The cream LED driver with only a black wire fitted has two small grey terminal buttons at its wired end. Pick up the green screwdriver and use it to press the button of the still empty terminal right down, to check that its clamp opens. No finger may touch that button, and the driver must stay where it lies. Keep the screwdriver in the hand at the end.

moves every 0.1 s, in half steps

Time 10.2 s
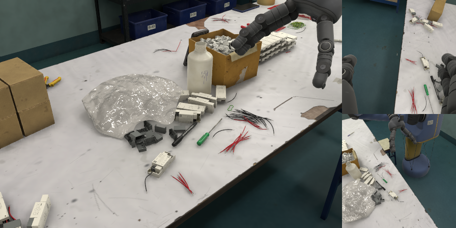C533 R555579414444568453429491570152t500408677i515590678m485590678e638564545

R501498498
hold
hold
R503496497
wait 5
R500498500t500501500i500499500m500499500
R496504505503500499500t500509500i500491500m500491500e519494506
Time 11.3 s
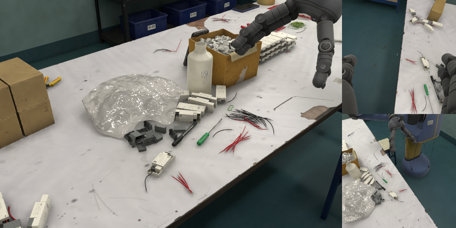C533 R554579414445568453429491570152t500409677i515589678m485589678e638564545

R491512511503500497500t500512500i500488500m500488500e531480505
R482520520507498494500t500511500i500489500m500489500e537468506
R476526529510498493500t500509499i500490499m500490499e527474503
R473530530510498492500t500507500i500489500m500489500e511484500
R473532530510498492500t500506500i500489500m500489500
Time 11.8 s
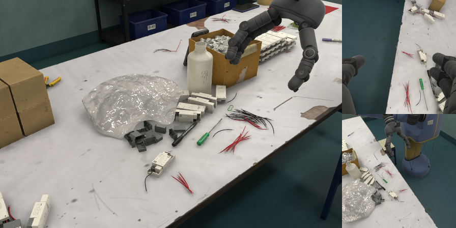C533 R548587421450575457427490568123t500425677i515571678m485570678e642557546

R474532528510500492500t500506500i500489500m500489500
R474532528510500492500t500507500i500489500m500489500e506470496
R475532526510498492500t500507500i500489500m500489500e514452493
R475530526510498492500t500508500i500489500m500489500e506458492
R475532526510498492500t500508500i500489500m500489500e491478491
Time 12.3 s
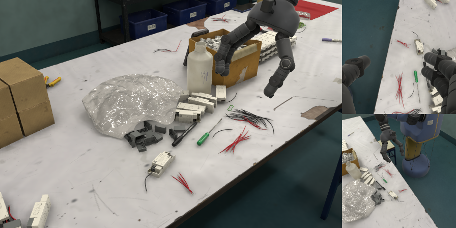C533 R541596429458583463425491565096t500436677i515554678m485554678e643549544

R474534528510498492500t500509499i500488496m500488496e484484491
R475536526511498490500t500509499i500488491m500488491e486466487
R478536525513498491500t500509500i500488486m500488486e489448482
R478534525513498491500t500509500i500488485m500488485e481460483
R478534523511498490500t500512493i500489490m500489490e473478483
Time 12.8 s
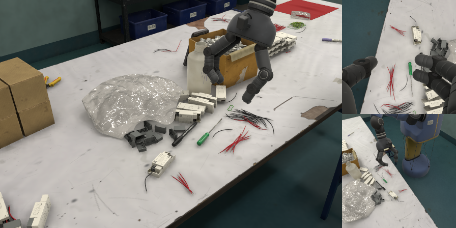C533 R535607436467590471422491563063t500449676i515534663m485534663e638540540

R483530519510498492500t500512489i500490495m500490495e476480485
R487522514508498493500t500512485i500490499m500490499e485470484
R491516511507500494500t500512488i500495500m500495500e497442477
R489516510506500496500t500509492i500495500m500495500e503422469
R491516509506498496500t500507497i500495500m500495500e506408459
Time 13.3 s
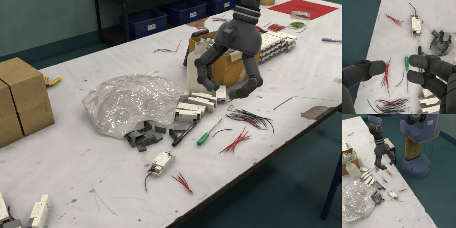C533 R531613440474594477421492561033t500468659i515524660m485524660e635527534

R491516509507498494500t500505499e503406455
R493516510506498496500t500505500e498416451
R491516509504498495500t500507500e496426452
R491518511505498494500e487428446
R491522511507498494500t500505500e478428437
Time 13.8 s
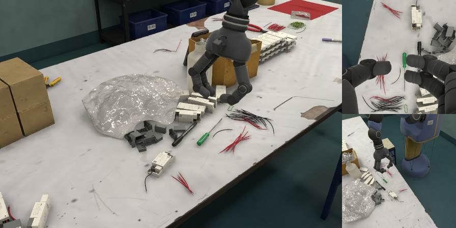C533 R528619443480597483419494559021t500476658i515520660m485520660e633503519

R489524510508498493500t500500499i500499499m500499499e470430431
R488526512509498491500t500501500i500501500m500501500e460438425
R490530513509496491500t500501500i500501500m500501500e454446422
R490532513509496491500i500500501m500500501e450456422
R491530509509498491500e447466428
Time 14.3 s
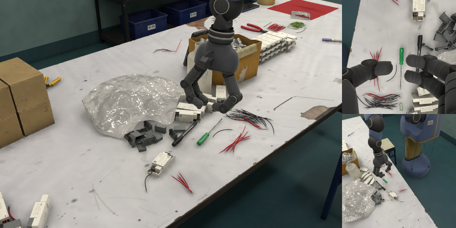C533 R525628447490599491417497556020t500478658i515520660m485520660e622485498

R494526508510498492500e447476432
R495524506509496491500e449482437
R495524506509496491500e451490443
R496522505508498493500e453494448
R498520504505498494500e460500462
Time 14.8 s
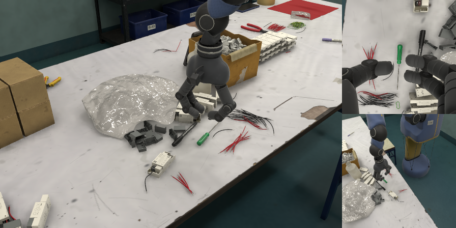C533 R523636449499600499416500554019t500478658i515520661m485520661e610480480

R498518504503498497500e467506476
R500518504503500499500e474512490
R501518503e478516499
R500516500
R502514501
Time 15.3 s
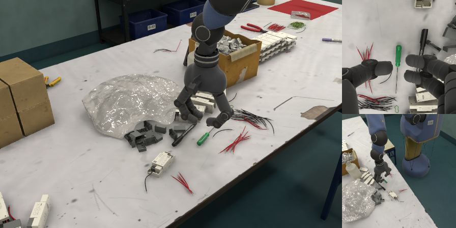C533 R522641450500600500416500554019t500478658i515520661m485520661e605481477

R502512501
R502510501
R502506501
R503502499
hold
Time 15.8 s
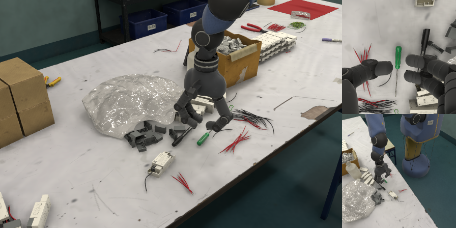C533 R522644450500600500416500554019t500478658i515520661m485520661e603483478

hold
hold
R502498501
R502496501
hold
R504494500
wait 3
